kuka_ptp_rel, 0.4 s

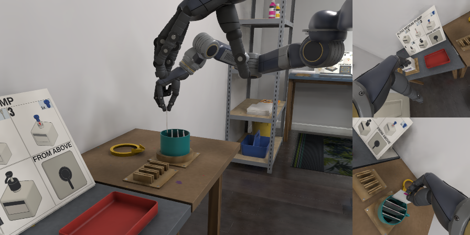R joints 44 78 -76 99 52 -74 44, 566 -155 181, 6 2 -100, 99 14 7, 0, tips 15 40 125, 24 53 126, 6 54 125, -10 41 60, -21 40 55. L joints 83 94 -47 102 90 -96 20, 415 375 355, 0 0 -100, -100 0 0, 96, tips 15 12 123, 21 -106 124, 4 -106 125, -13 -107 122, -28 -104 102. Torso joints 547. Base. Camera 389 835 399, 14 -96 -24, -99 -15 0

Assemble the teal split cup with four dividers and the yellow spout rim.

R: PTP_REL {A1 0.09, A2 -1.56, A3 -1.16, A4 0.16, A5 -2.12, A6 0.57, A7 1.37}
